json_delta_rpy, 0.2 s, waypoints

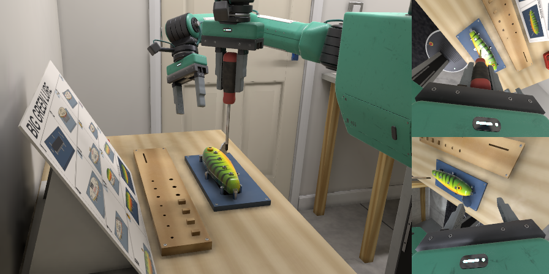R 514 -239 111, 0 50 -86, 49 -75 -44, 70. L 486 -19 215, 0 1 -100, 73 -68 -1, 29. Base. Camera 747 725 387, -26 -90 -34, -96 27 3

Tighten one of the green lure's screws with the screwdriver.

{"right": {"position": {"x": -0.6, "y": -1.0, "z": 0.5}, "rotation": {"roll": 0.1, "pitch": 0.1, "yaw": 0.5}}, "left": {"position": {"x": 0.2, "y": -39.5, "z": -11.2}, "rotation": {"roll": -0.6, "pitch": -0.2, "yaw": 7.5}, "grip": 0.17}}
